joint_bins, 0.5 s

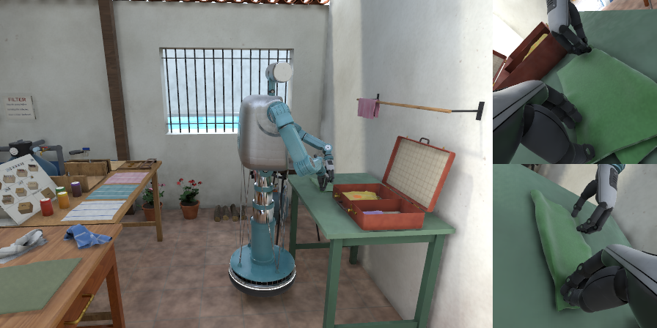R joints 24 30 -65 102 15 -50 27, 370 -60 20, 0 0 -100, 77 64 0, 0, tips 16 48 123, 25 51 125, 6 47 124. L joints 53 23 -76 53 102 -52 -79, 475 114 20, -1 -1 -100, 0 100 -1, 36, tips 15 -21 124, 21 -72 125, 4 -72 126. Torso joints 400. Base. Camera -273 -1755 682, 9 96 -27, 100 -9 0

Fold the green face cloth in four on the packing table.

128 128 128 128 128 128 128 0 128 128 128 128 128 128 128 128 128 129 127 128 126 128 127 127 96 128 128 128 128 128 128 128 128 128 128 128 128 128
